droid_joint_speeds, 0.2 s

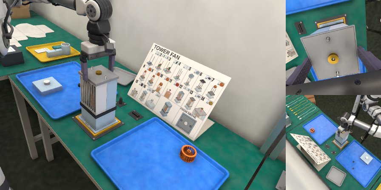R joints -52 98 83 140 80 89 15, 537 -101 238, 1 0 -100, -98 22 -1, 102. Torso joints 681. Base. Camera 36 -550 607, 74 38 -56, 52 -84 13

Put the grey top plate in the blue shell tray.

[-0.01, 0.07, -0.18, -0.03, -0.18, 0.07, 0.02, 0.17, 0.000, 0.000, 0.000, 0.00]
